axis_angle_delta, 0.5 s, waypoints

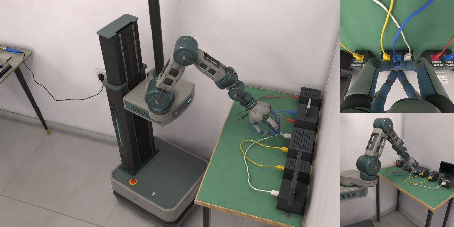R 658 77 111, 69 19 -69, 29 81 51, 12, tips 0 -20 157, 22 0 157, 0 11 153, -11 0 153. Camera 1088 -1202 1401, -47 58 -67, 81 59 -6

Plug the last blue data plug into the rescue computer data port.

position: 2.7 0.6 -4.5; gripper: 0.0; thumb: 0.0 1.0 -0.5; index: -1.7 0.2 -0.9; middle: 0.0 -0.6 -0.3; ring: 0.5 0.0 -0.3
